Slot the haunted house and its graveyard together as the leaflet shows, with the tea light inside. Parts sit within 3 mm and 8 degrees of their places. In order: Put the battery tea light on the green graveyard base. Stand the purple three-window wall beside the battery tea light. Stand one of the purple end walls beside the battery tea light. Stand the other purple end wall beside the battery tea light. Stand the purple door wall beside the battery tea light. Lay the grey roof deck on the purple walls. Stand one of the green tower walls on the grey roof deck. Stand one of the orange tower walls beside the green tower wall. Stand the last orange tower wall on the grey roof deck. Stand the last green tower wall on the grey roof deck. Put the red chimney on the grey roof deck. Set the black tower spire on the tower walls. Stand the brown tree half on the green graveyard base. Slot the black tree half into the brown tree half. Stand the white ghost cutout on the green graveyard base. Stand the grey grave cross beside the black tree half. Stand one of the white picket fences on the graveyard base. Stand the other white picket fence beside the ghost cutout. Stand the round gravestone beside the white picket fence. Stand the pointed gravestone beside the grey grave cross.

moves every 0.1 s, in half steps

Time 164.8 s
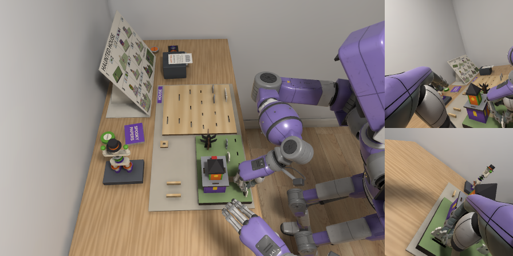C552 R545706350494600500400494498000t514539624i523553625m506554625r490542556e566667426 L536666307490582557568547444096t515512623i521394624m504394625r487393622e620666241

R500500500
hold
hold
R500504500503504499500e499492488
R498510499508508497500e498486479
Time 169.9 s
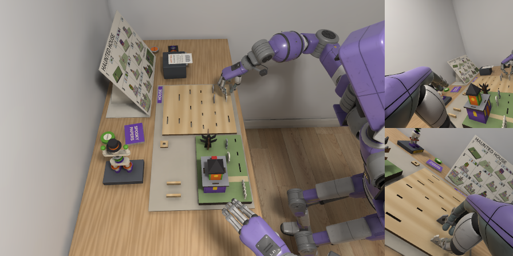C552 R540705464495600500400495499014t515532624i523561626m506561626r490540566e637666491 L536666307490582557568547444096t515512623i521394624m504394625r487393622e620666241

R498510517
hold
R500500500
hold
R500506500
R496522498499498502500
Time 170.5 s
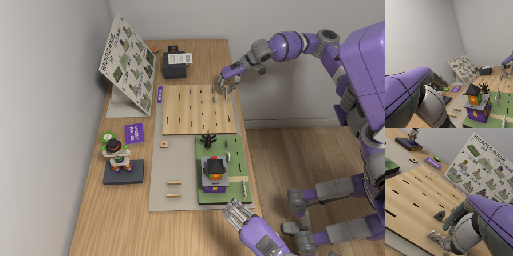C552 R540707467494600500400494499014t515532624i523561626m506561626r490540566e638666491 L536666307490582557568547444096t515512623i521394624m504394625r487393622e620666241

R495534497t500505500i500495500m501495500
R496528500499498502500i500494500m501494500
R500518500t500505500i500494500m500494500
Rt500505500i500494500m500494500
R500502500t500505500i500494500
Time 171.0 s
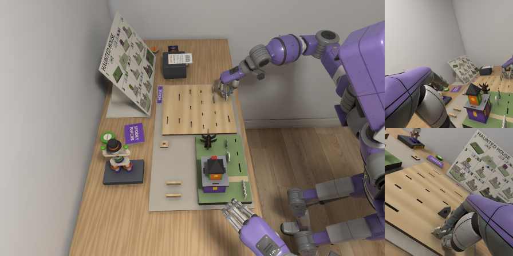C552 R539713466493600500400493497002t515537625i523555626m506554626r490540566e638667491 L536666307490582557568547444096t515512623i521394624m504394625r487393622e620666241

Rt500502499i500498499m500498499
Rt501507497i499497498m499497497r500500499
Rt502512495i499495497m499495496r500500497
Rt502514495m499494497
Ri499494498r500500497
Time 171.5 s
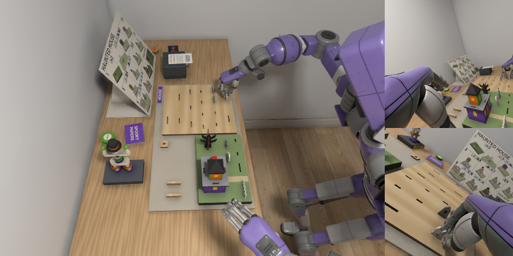C552 R539713466493600500400493497000t515539624i524553625m506553625r490540564e638667491 L536666307490582557568547444096t515512623i521394624m504394625r487393622e620666241

Rt501512496r500500497
Rm500493497
Rr500500497
hold
R501494498r500501497
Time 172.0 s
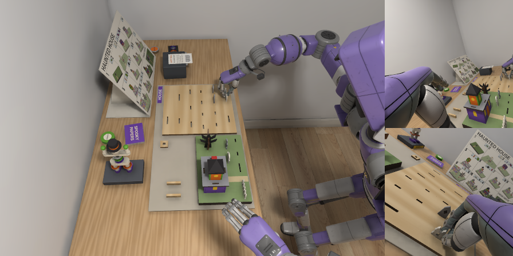C552 R539713466493600500400493497000t515539624i524553626m507553626r490540559e638667491 L536666307490582557568547444096t515512623i521394624m504394625r487393622e620666241

R501476494
R501462476
R503460441i498494497r500501499
R505470411
R507478395e455494495
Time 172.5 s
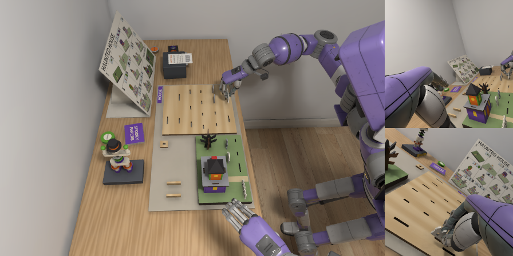C552 R540706458493600499400493497000t515539624i524553625m507553626r490541557e634666491 L536666307490582557568547444096t515512623i521394624m504394625r487393622e620666241

R506486393r499502499e446492492
R505488395e437490488
R506492393
R506492393
R507496391
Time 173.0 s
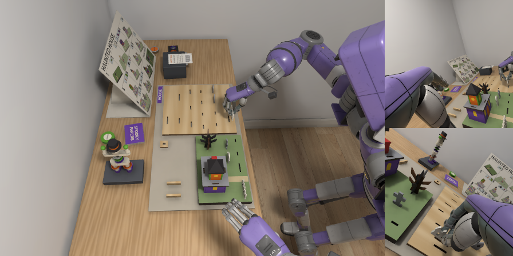C552 R541702427493600500400493497000t515539624i524553625m507553626r489544555e617664487 L536666307490582557568547444096t515512623i521394624m504394625r487393622e620666241

R507498389
R508498392
R506500393e405488435
R506502393e409484428
R506504393
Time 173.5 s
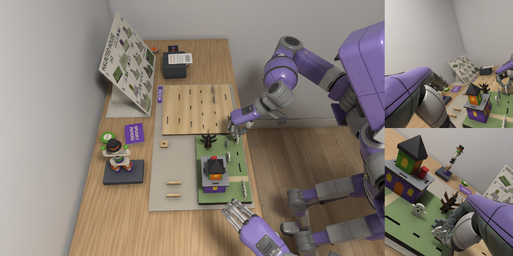C552 R543702398494600500400493497000t515539624i524553625m507553626r489544555e593662472 L536666307490582557568547444096t515512623i521394624m504394625r487393622e620666241

R507506395
R507510403
R504512417
R504518439e464502443
R503518463
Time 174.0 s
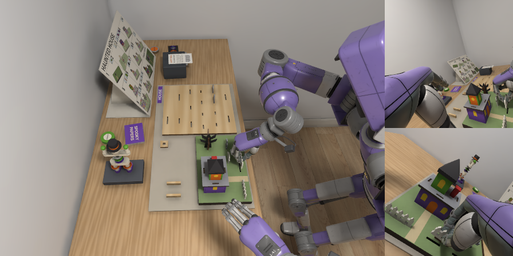C552 R545705375494600500400494497000t515539624i524553625m507553626r489544555e576663452 L536666307490582557568547444096t515512623i521394624m504394625r487393622e620666241

R501510485
hold
R500500500
hold
R500500500502500501500
R498506499507500499500
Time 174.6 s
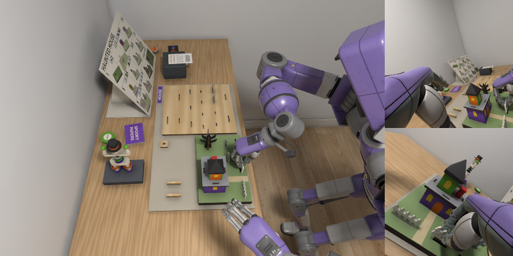C552 R545706373493600501400493497000t515539624i524553625m507553626r489544555e575663450 L536666307490582557568547444096t515512623i521394624m504394625r487393622e620666241

R496508498512498499500
R497508496
R498506499
R500506500
R500506500
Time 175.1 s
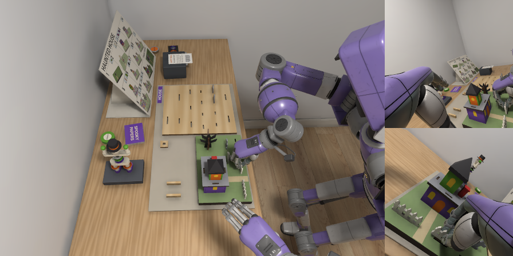C552 R544708373494600505400494496000t515539624i524553625m507553626r489544555e574663448 L536666307490582557568547444096t515512623i521394624m504394625r487393622e620666241

R500506500
R500506500
R502508501
R500510500
R500506500i499495498m499493496
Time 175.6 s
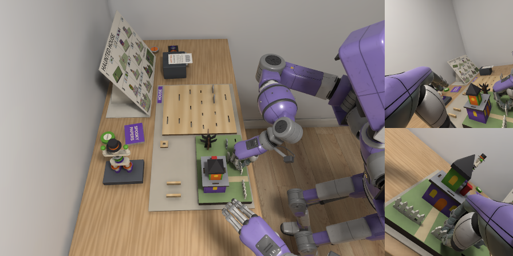C552 R544710373494600505400494496000t515539624i524553625m507553626r489544555e574664448 L536666307490582557568547444096t515512623i521394624m504394625r487393622e620666241

R500502500
hold
hold
Rt501509497i499496499m500495498
Rt500503499i500499499m500499499
Rt500499500i500501500m500501500
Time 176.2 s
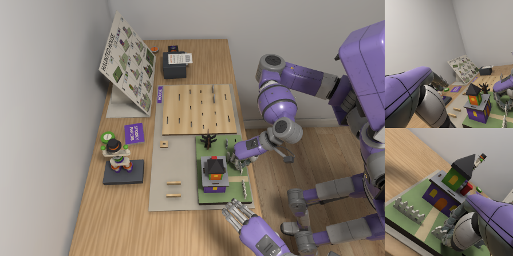C552 R544710373494600505400494496000t515538624i524554625m507553626r489544555e574665448 L536666307490582557568547444096t515512623i521394624m504394625r487393622e620666241

Rt500499500i500501500m500501500
Rt500498500i500502500m500502500
Rt500498500i500503500m500502500
Rt500495500i500505500m500506500r500499502
Rt500497500r500499505
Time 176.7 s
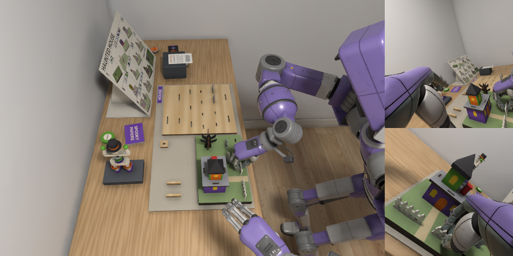C552 R544710373494600505400494496008t515535624i524558625m507557626r489543556e574665448 L536666307490582557568547444096t515512623i521394624m504394625r487393622e620666241

Ri500503500
Rr500499505
R500496500r501499505
R500476500r501499504
R497456510t500499500i500501500r500499503
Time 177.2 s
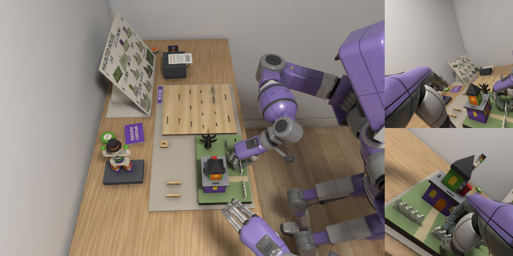C552 R544709373494600505400494496013t515533624i524561625m507561626r490541564e574664448 L536666307490582557568547444096t515512623i521394624m504394625r487393622e620666241

R491454543r500499502e525472544
R487464579e545482575
R484476602498502499500e562496590
R481486607e571506590
R481492607e578504585
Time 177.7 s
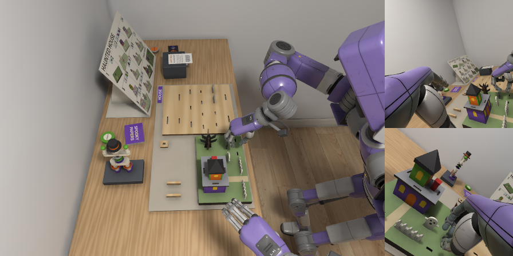C552 R541700393494600504400494497014t515532624i524561625m507561626r490540566e586660465 L536666307490582557568547444096t515512623i521394624m504394625r487393622e620666241

R480496609e581510578
R480498609497500501500e584512568
R479500611e584508559
R479500611
R482500610498502499500
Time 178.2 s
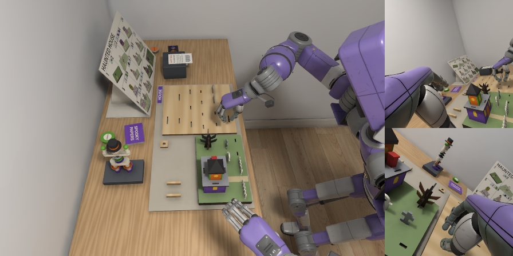C552 R535699422494600503400494497014t515532624i524561625m507561626r490540566e607663482 L536666307490582557568547444096t515512623i521394624m504394625r487393622e620666241

R481504607
R479504611
R479506611499500502500
R482506610
R482508610497500501500
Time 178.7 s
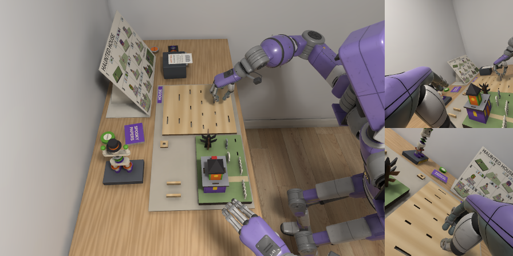C552 R530701450494600501400494497014t515532624i524561625m507561626r490540566e622665488 L536666307490582557568547444096t515512623i521394624m504394625r487393622e620666241

R481510607
R480514600
R483516590500502500500
R489518564
R493518544
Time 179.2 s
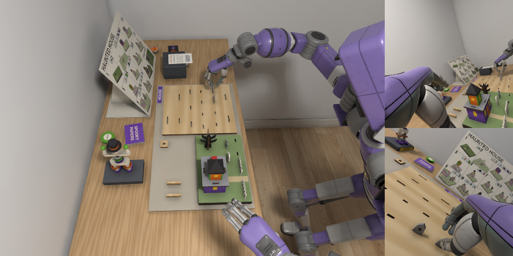C552 R526704474494600500400494498014t515532624i524561625m507561626r490540566e626666489 L536666307490582557568547444096t515512623i521394624m504394625r487393622e620666241

R496510521
R499504506
hold
hold
R498518499
R496532498t500502500i500498500m500496499
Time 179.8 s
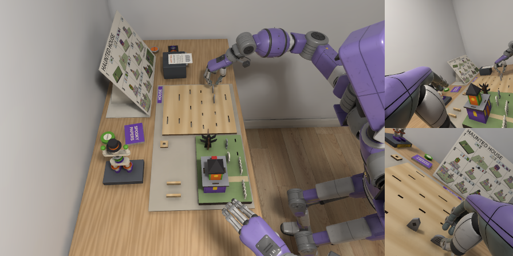C552 R525707477494600500400494498014t515532624i524561625m507561626r490540566e626667489 L536666307490582557568547444096t515512623i521394624m504394625r487393622e620666241

R496532498t500505500i500496500m500494499e497498501
R498520499i500496500
R500508500t500504500i500495500m500495500
Rt500504500i500495500m500496500
Rt500504500i500495500m500496500
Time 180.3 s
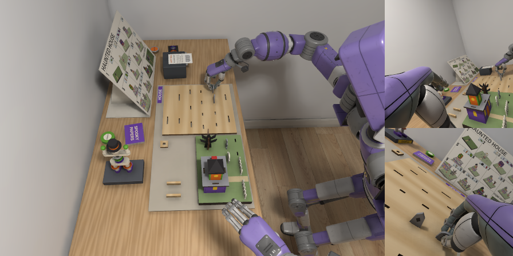C552 R525712477494600500400494498003t515537624i524556625m507554625r490540566e626667489 L536666307490582557568547444096t515512623i521394624m504394625r487393622e620666241

Rt500499500i500495500m499501500
Rt501505498i499498499m499498499
R500502500t501510496i498497498m499495497r500500497
Rt502514495i498497498m500493497
Ri499495498r500500497
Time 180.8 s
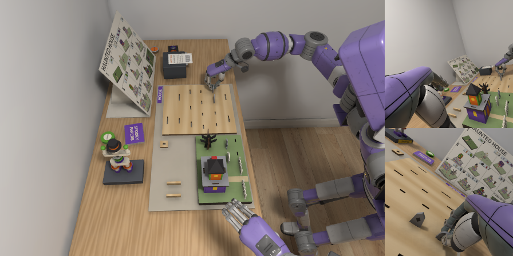C552 R525712477494600500400494498000t515539624i523554625m506553625r490540564e626667489 L536666307490582557568547444096t515512623i521394624m504394625r487393622e620666241

Rr500500497
Rt501511496
Rr500500497
R500496500
R501476498m499494497r500501497
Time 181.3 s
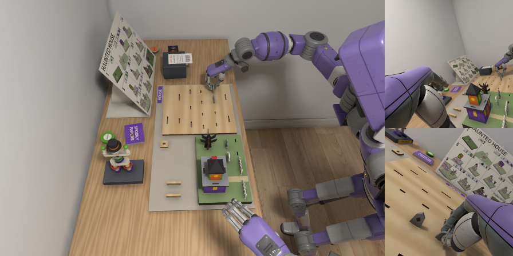C552 R525712477494600500400494498000t515539624i524554625m507553625r490540560e626667489 L536666307490582557568547444096t515512623i521394624m504394625r487393622e620666241

R501454494
R505432473
R510422449r500501498
R517434423
R521454407
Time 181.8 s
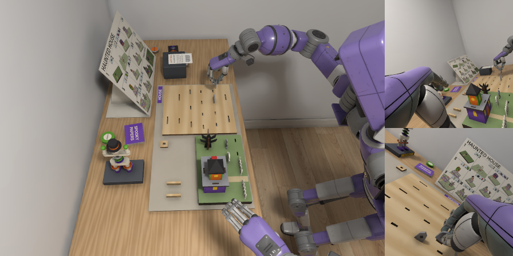C552 R527697469493600500400493498000t515539624i524554625m507553625r490542557e625664489 L536666307490582557568547444096t515512623i521394624m504394625r487393622e620666241

R522472396
R523484390
R524496388e467490490
R524502388e462488487
R525508387e453490482
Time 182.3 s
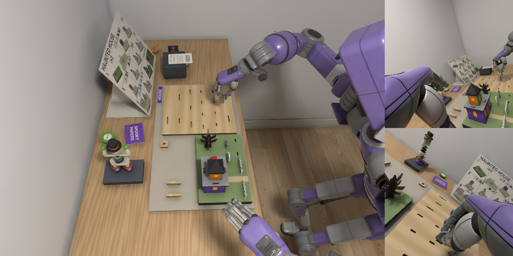C552 R533692439493600501400493498000t515539624i524554625m507553625r490542556e617662487 L536666307490582557568547444096t515512623i521394624m504394625r487393622e620665241

R523514390e444492478
R522516392
R523518395
R524522393
R523528395
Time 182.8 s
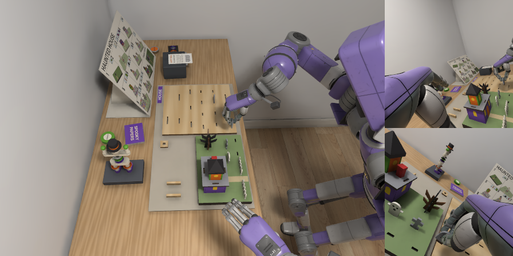C552 R540697410494600500400494498000t515539624i524554625m507553625r490542556e600661478 L536666307490582557568547444096t515512623i521394624m504394625r487393622e620666241

R519530402e427502445
R519532411t500511497r500501500e434502444
R515532436e453506456
R511528456e468512470
R505518478e484506483
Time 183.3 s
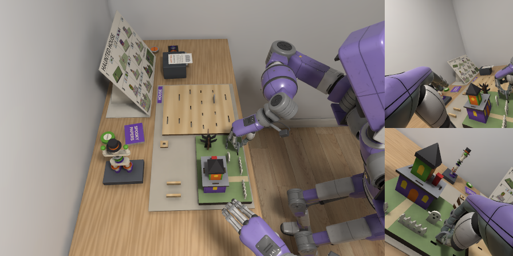C552 R544705390494600500400494498000t515539624i524554625m507553625r490543556e585663465 L536666307490582557568547444096t515512623i521394624m504394625r487393622e620666241

hold
hold
hold
hold
R500500500
R500502500500496500500
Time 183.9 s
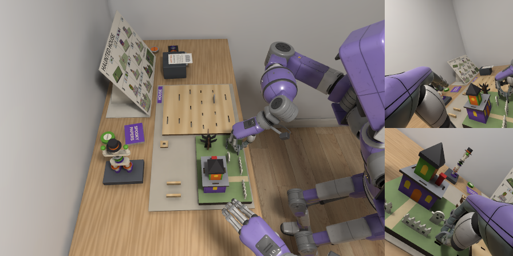C552 R544705389494600500400494498000t515539624i524554625m507553625r490543556e585663464 L536666307490582557568547444096t515512623i521394624m504394625r487393622e620665241

R500504500503490499500
R500506500503490499500
R500508500
R500508500
R500506500
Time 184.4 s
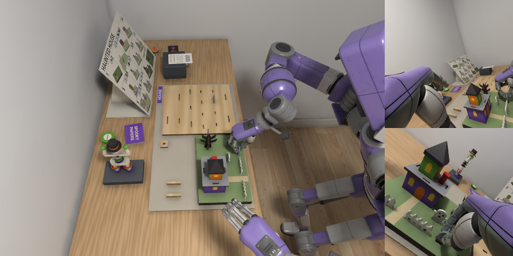C552 R544707389494600501400494493000t515539624i524554625m507553625r490543556e586663465 L536666307490582557568547444096t515512623i521394624m504394625r487393622e620665241

R500504500
R500504500
R500506500
R500510500
R500510500
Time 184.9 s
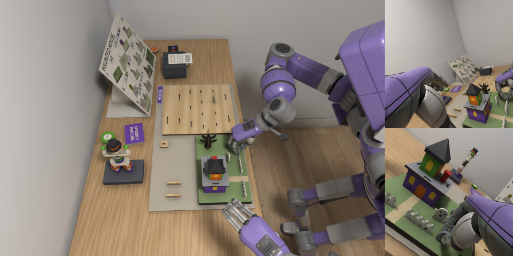C552 R544709389494600501400494493000t515539624i524554625m507553625r490543556e586664465 L536666307490582557568547444096t515512623i521394624m504394625r487393622e620665241

hold
hold
hold
Rt500505498i499497499m500497498
Rt500499500i500499500m500499500
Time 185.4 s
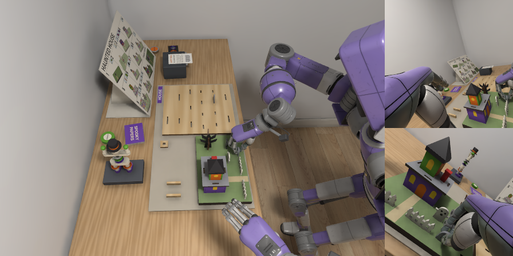C552 R544709389494600501400494493000t515539624i524554625m507553625r490543556e586665465 L536666307490582557568547444096t515512623i521394624m504394625r487393622e620665241

Ri500501500m500501500
Rt500499500i500502500m500502500
Rt500499500i500503500m500503500
Rt500498500i500503500m500503500
Rt500496500i500505500m500505500r500498504
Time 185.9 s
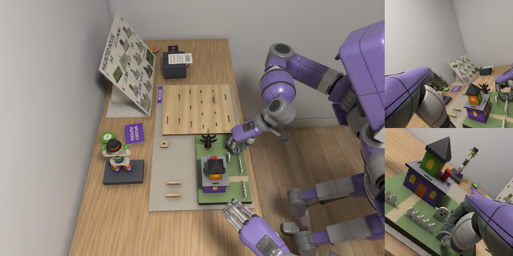C552 R544709389494600501400494493006t515536624i524557625m507556625r490543556e586665465 L536666307490582557568547444096t515512623i521394624m504394625r487393622e620665241

Rr500499505
Rr500499505
Rr500499505
R500488500r500499505
R500470500r500499504
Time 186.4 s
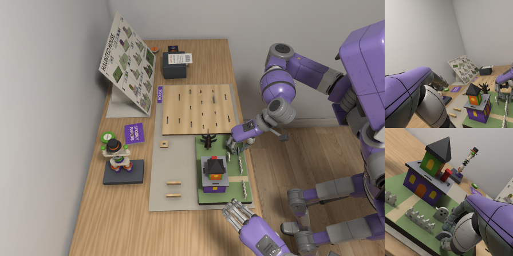C552 R544709389494600501400494493013t515533624i524561625m507560625r490541564e586664465 L536666307490582557568547444096t515512623i521394624m504394625r487393622e620665241

R496458516
R488456545
R481464576500502500500m499501500
R478476592e565492553
R475486597500502500500m500501500e569500554
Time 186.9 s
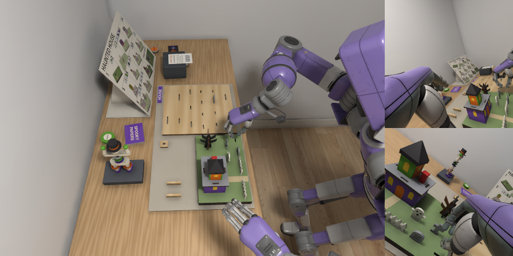C552 R541699403494600501400494493013t515533624i524561625m506561625r490540566e595661474 L536666307490582557568547444096t515512623i521394624m504394625r487393622e620665241

R474492599e568504546
R476496600500502500500e567508541
R476498600e563506535
R476502600500504500500
R474504599
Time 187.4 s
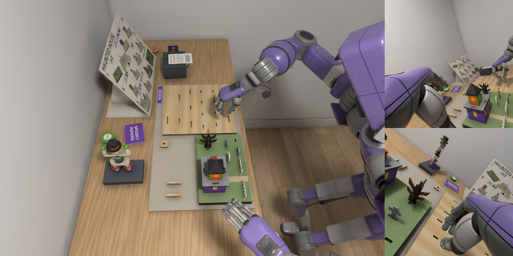C552 R534698429494600501400494495013t515533624i524561625m507561625r490540566e612663485 L536666307490582557568547444096t515512623i521394624m504394625r487393622e620666241

R475506597499502502500
R476508600499502502500
R478510595
R478514586500502500500
R480518569
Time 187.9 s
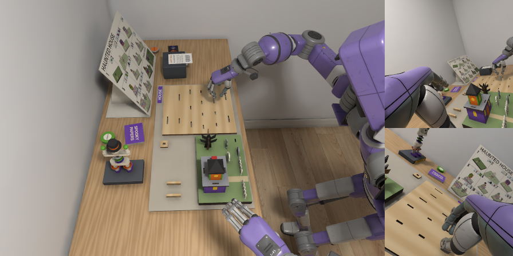C552 R528700454494600500400494497013t515533624i524561625m507561625r490540566e621665488 L536666307490582557568547444096t515512623i521394624m504394625r487393622e620666241

R487522547500502500500
R493516526
R498508513
hold
hold
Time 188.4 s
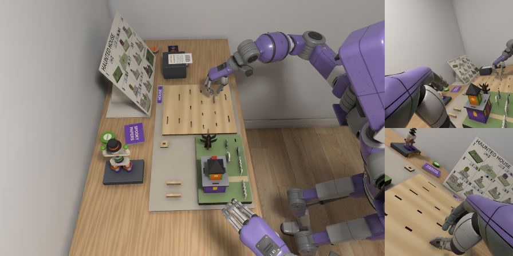C552 R526704461494600500400494498013t515533624i524561625m507561625r490540566e623666488 L536666307490582557568547444096t515512623i521394624m504394625r487393622e620666241

hold
R499528497
R496554498499500502500t500503500i500497500m500497500
R498550499t500505500i500495500m500495500
R500526500t500505500i500494500m500495500
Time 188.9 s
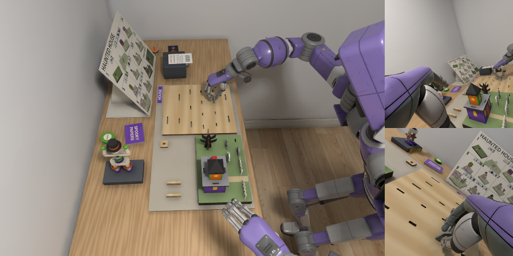C552 R525712461493600500400493498007t515536624i524557626m507558625r490540566e623668488 L536666307490582557568547444096t515512623i521394624m504394625r487393622e620666241

R500510500t500505500i500494500m500495500
Rt500504500i500494500m500495500
Rt500500499m500495500
Rt501505498i499497498m499498498
Rt501511496i498496497m499497497r500500497
